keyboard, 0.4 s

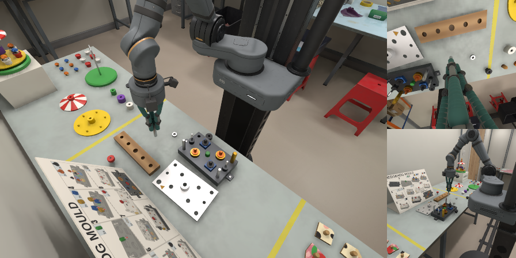R -126 541 449, -1 100 -1, -98 -1 22, 10. Base. Camera 657, 3 78 63, 100 -3 0

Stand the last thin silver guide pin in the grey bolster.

> d93 r1 w12 x10
